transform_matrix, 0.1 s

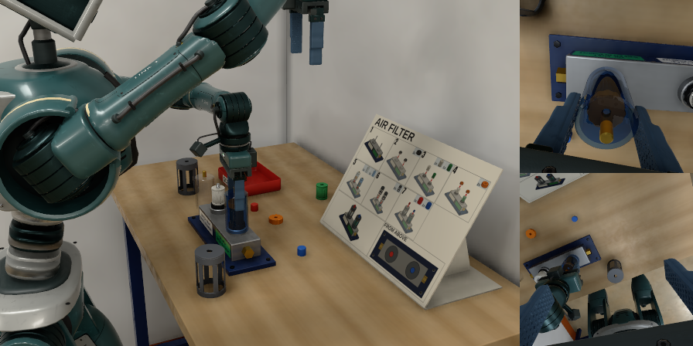R 480 -27 477, 0 0 -100, 0 -100 0, 110. L 372 126 133, 0 0 -100, -3 100 0, 51. Base. Camera 156 -1096 674, 20 91 -36, 98 -22 -1
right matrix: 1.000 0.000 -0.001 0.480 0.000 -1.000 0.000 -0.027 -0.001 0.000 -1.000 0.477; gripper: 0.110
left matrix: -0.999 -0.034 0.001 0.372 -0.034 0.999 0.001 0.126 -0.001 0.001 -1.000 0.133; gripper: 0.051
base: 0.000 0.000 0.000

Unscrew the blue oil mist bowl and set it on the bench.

right matrix: 1.000 0.000 0.000 0.479 0.000 -1.000 0.000 -0.027 0.000 0.000 -1.000 0.477
left matrix: -0.868 -0.496 0.000 0.371 -0.496 0.868 0.001 0.127 -0.001 0.001 -1.000 0.135; gripper: 0.042
